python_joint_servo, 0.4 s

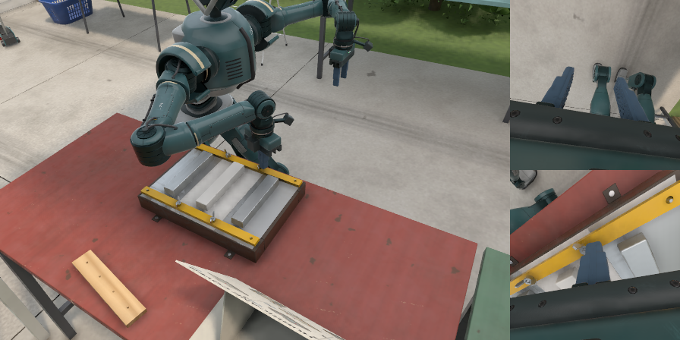R joints 79 68 -77 128 -91 94 -11, 348 -256 89, -1 1 -100, 94 -33 -1, 0. L joints 93 59 -83 120 96 -98 59, 386 235 144, 1 0 -100, -4 -100 0, 57. Torso joints 320. Base. Camera 814 -999 842, -42 62 -66, 85 52 -5
right.servo_j([1.380, 1.184, -1.348, 2.242, -1.584, 1.645, -0.186])
right.gripper.move(0.000)
left.servo_j([1.632, 1.037, -1.443, 2.095, 1.682, -1.704, 1.031])
left.gripper.move(0.057)
torso.move(0.320)
base.move(0.000, 0.000, 0.000)

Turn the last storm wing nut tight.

right.servo_j([1.366, 1.263, -1.337, 2.374, -1.587, 1.645, -0.418])
